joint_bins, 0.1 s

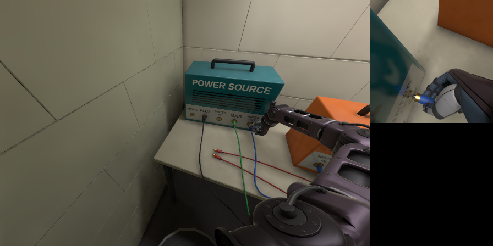R joints 45 88 -65 75 88 -52 137, 423 -587 862, 73 19 -65, -49 -52 -70, 10, tips 10 28 104, 21 49 106, 5 51 105, -8 36 47, -18 35 43. Torso joints 636. Base. Head -24 43. Camera 125 -37 1362, 67 -30 -68, -41 -91 0

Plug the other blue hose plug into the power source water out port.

130 125 130 125 126 124 128 0 130 138 120 127 122 125 128 123 124 128 128 129 128 128 128 128 128 128 128 128 128
